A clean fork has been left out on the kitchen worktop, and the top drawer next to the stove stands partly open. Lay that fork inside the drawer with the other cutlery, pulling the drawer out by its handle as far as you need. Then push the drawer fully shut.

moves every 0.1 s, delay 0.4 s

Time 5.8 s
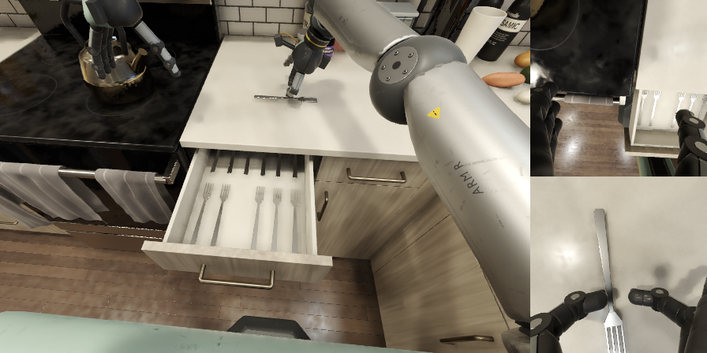C553 R514601408466593515513489599020t500480629i523599632m500517630r477599632e542541314 L431565370500600500600500492126t500576645i523426647m500426647r477426647e411495298

R503504493500499500500
R503504494
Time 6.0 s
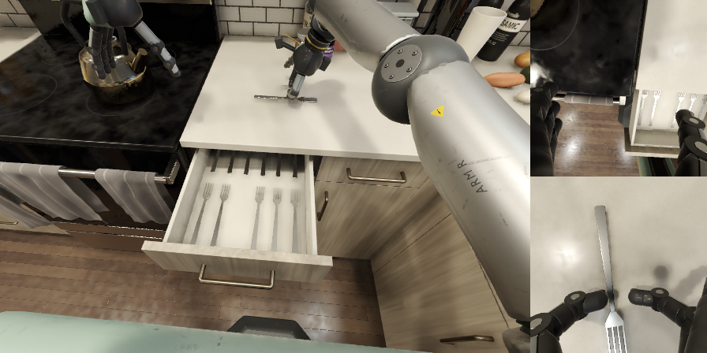C553 R514602407466593514513490599020t500480629i523599632m500517630r477599632e544540314 L431565370500600500600500492126t500576645i523426647m500426647r477426647e411495298

R502504495
R501505496
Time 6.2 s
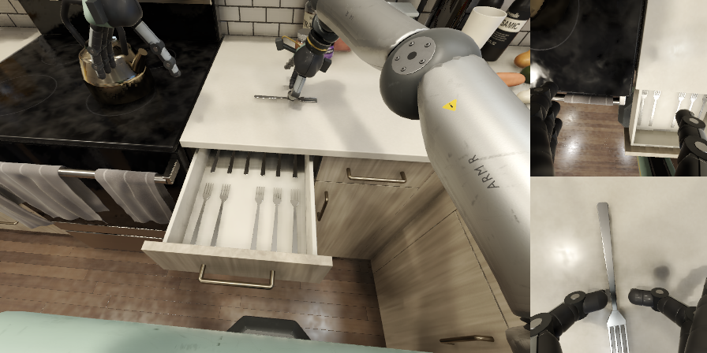C553 R515603407466593514513489599020t500480629i523599632m500517630r477599632e545539314 L431565370500600500600500492126t500576645i523426647m500426647r477426647e411495298

R501505496
R501505497
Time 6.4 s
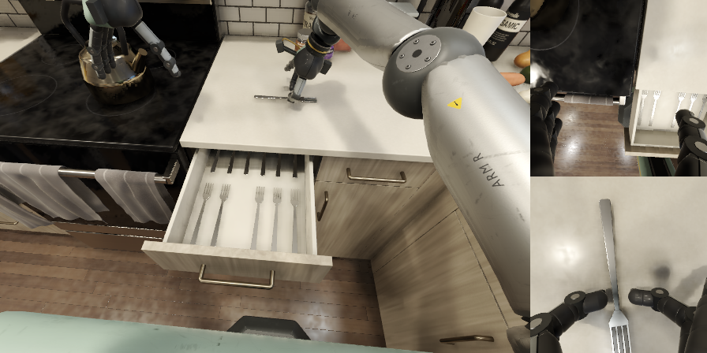C553 R515604406466593514512489599020t500480629i523599632m500517630r477599632e546539314 L431565370500600500600500492126t500576645i523426647m500426647r477426647e411495298

R501505497
R501505497
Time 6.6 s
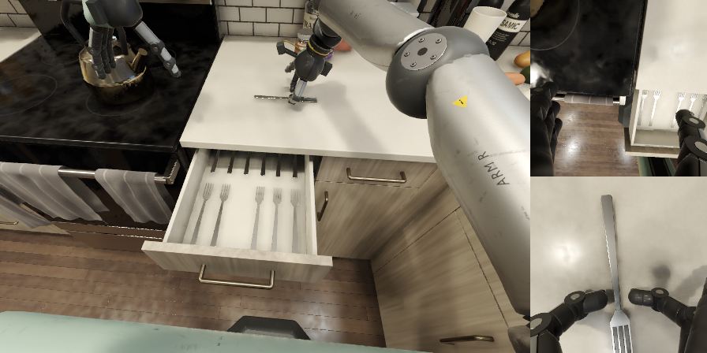C553 R516605406466593514512489599020t500480629i523599632m500517630r477599632e547539314 L431565370500600500600500492126t500576645i523426647m500426647r477426647e411495298

R501505497
R501499497
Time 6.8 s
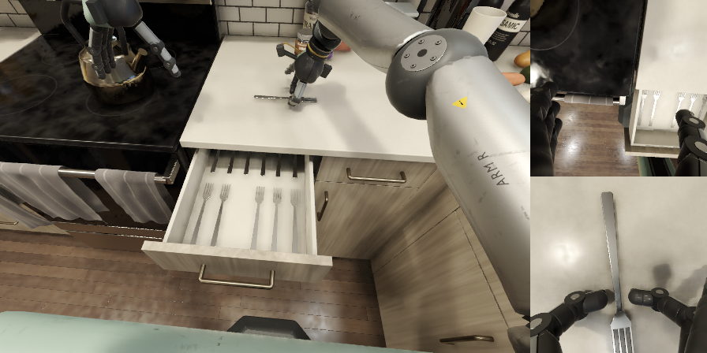C553 R515606405466593514512490599020t500480629i523599632m500517630r477599632e547539314 L431565370500600500600500492126t500576645i523426647m500426647r477426647e411495298

hold
hold
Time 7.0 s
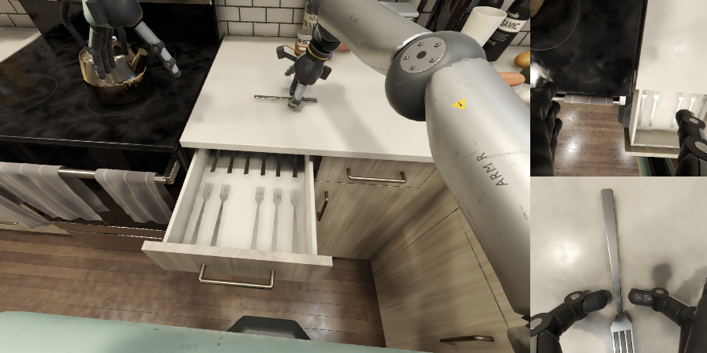C553 R515607405466593514512490599020t500480629i523599632m500517630r477599632e547540314 L431565370500600500600500492126t500576645i523426647m500426647r477426647e411495298

hold
Rt500500501
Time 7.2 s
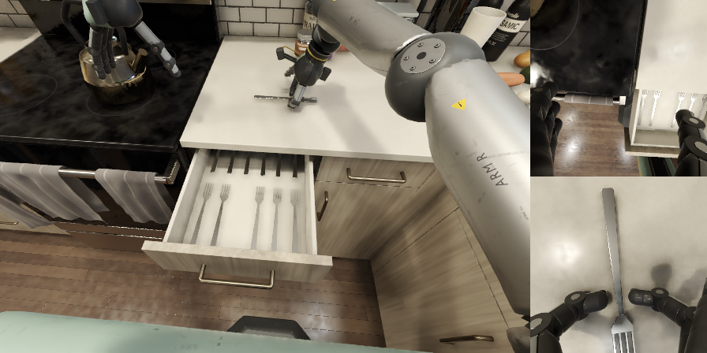C552 R515608406466593514512489599019t500481628i523599632m500517630r477599632e547540315 L431565370500600500600500492126t500576645i523426647m500426647r477426647e411495298

hold
Rt500503500m500497500
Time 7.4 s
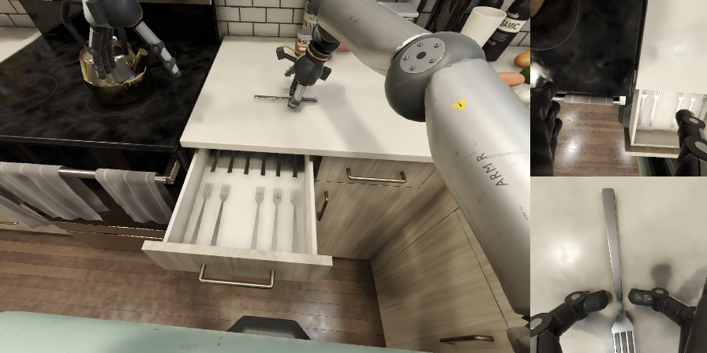C552 R515608405466593514512490599019t500480628i523599632m500517630r477599632e547540315 L431565370500600500600500492126t500576645i523426647m500426647r477426647e411495298

Rt500501500i500503497m500498500r500503497
R502500498t500503499i500501499m500495498r500501499
R502501497t500503499i500498502m500495498r500497502
